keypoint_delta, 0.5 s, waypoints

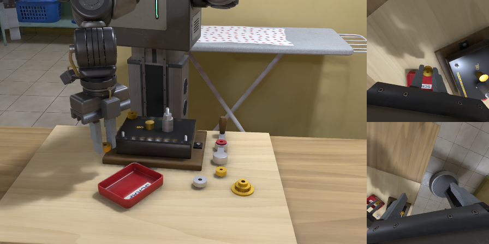R -417 253 1002, 0 100 -1, -48 1 87, 110. L -160 430 750, 0 100 0, 72 0 70, 21. Base. Camera 1390, 0 45 89, 100 -1 0

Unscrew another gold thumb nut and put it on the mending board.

R500500501 L496542493489500476511500520 B499500500
